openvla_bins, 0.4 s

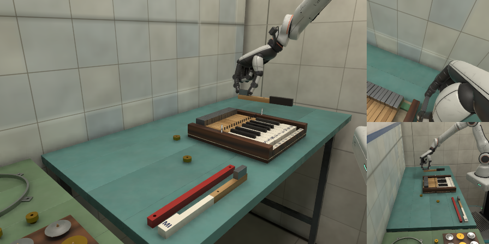R 253 -137 1081, -20 98 5, -72 -18 67, 19, tips 21 39 177, 22 96 179, 9 63 93, -15 60 83, -31 58 75. Base. Camera 350, -1 -95 -31

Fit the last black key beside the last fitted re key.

98 155 108 126 128 126 8 128 128 128 128 128 128 128 128 128 128 128 128 128 128 128 128 128 128
